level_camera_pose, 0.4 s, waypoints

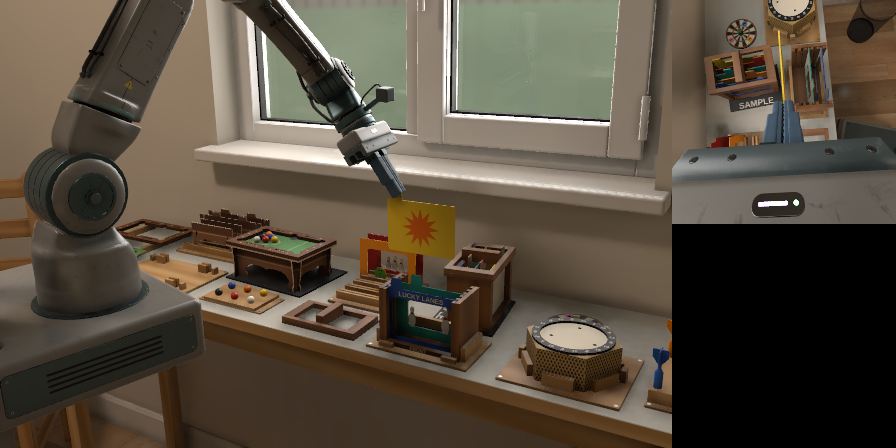R 94 324 1249, 49 81 -31, -55 1 -84, 1. Base. Camera 578, -1 29 96, 100 3 0
R524581562549581469445501416001 B500500500

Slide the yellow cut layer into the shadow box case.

R529584550548582469445500416000
